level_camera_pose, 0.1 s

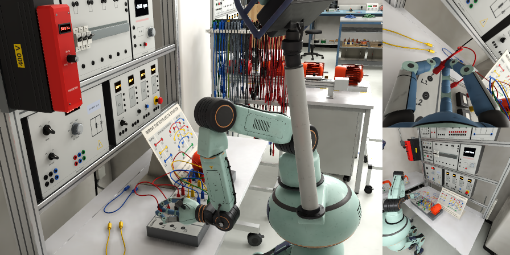R -130 769 1197, -89 14 44, 41 -20 89, 5, tips 0 -21 145, 5 0 148, -5 2 147. Base. Camera 881, -1 36 93, 100 3 0
R468692549411514544541480589005t500500500i500500500m500500500 B500500500

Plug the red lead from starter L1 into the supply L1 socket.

R468694549411514544541480589018t500516493i475488481m524487482
